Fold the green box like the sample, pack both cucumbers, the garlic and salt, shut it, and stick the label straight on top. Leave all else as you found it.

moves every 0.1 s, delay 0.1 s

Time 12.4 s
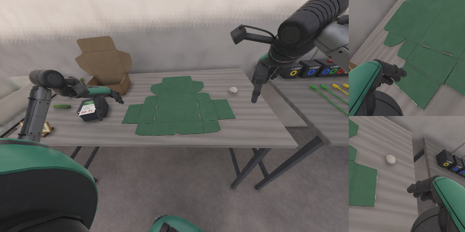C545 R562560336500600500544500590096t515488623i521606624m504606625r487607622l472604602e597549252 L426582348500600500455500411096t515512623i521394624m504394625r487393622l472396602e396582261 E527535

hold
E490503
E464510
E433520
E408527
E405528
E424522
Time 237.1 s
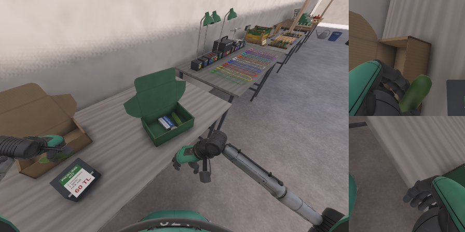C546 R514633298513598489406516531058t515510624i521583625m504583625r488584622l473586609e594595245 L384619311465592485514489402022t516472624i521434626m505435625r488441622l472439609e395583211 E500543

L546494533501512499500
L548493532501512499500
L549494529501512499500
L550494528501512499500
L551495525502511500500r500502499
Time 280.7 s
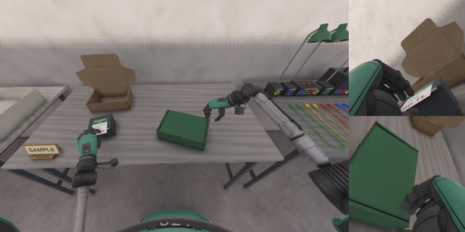C546 R549615356501600502412500548026t515526624i521567625m504568625r488568622l473570609e600578268 L404628340474558577518582445016t515469624i521439626m504437625r487437622l472435609e450606214 E500543

L497499508t500496500i500506500m500505500r500505500l500505500
Lt500496500i500507500m500506500r500505500l500505500
Lt500496500i500506500m500506500r500505500l500505500
Lt500496500i500505499m500506500r500505500l500505500
Lt500495500r500505500l500505500
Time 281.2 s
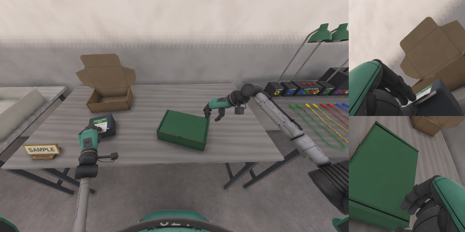C546 R549615356501600502412500548026t515526624i521567625m504568625r488568622l473570609e600578269 L403628344474557578519582446001t515463625i521448626m504447626r487446622l472444609e449606217 E500543

Lt500497500
Lt501493497i500506498m500502498r500506500l500506500
Lt501486494i499511496m500504497
Lt502478490i498514494m501506496r501503498
L500497500i498513495r501504498
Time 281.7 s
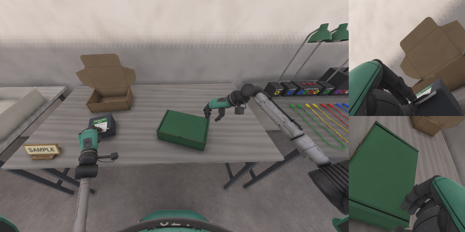C546 R549615356501600502412500548026t515526624i521567625m504568625r488568622l473570609e600578268 L403627344474557578518582446000t515462624i521450626m504449625r487451622l472451609e449606217 E500543

L500492500500500500500t502479492
L499486502t503481492m500505498r501503499
L499482503t503481492r501504498
L498478506
L497475508r500501499
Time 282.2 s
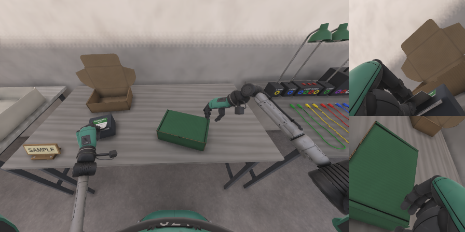C546 R549615356501600502412500548026t515526624i521567625m504568625r488568622l473570609e600578268 L402621345474557578518582446000t515460623i520450625m504449625r488454620l472451609e446606216 E500543

L496472509
L497470508e474498500
L500465503e468495494
L506461496500501500500e462491488
L522468494501504501500e473492487
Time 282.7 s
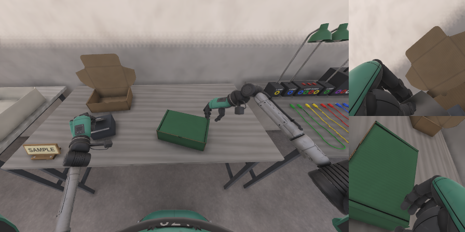C546 R549615356501600502412500548026t515526624i521567625m504568625r488568622l473570609e600578268 L402604348474557578518582446000t515460623i520450625m504449625r488454620l472451609e432604214 E500543

L540482498501507501500e486495492
L551494502501508501500e500499497
L554498504501509500500e507501501
L554500505501510500500e505502503
L554500505501510501500e503502505
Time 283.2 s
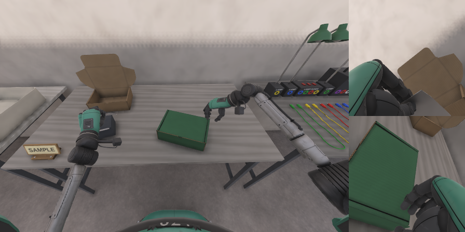C546 R549615356501600502412500548026t515526624i521567625m504568625r488568622l473570609e600578268 L424600348483556581511583445000t515460623i520450625m504449625r488454620l472451609e430604212 E500543

L554500504501510501500
L554499504501510500500e500502509
L554499504500510500500e501502511
L554500504500510501500e502503513
L554499504501509501500e501502516
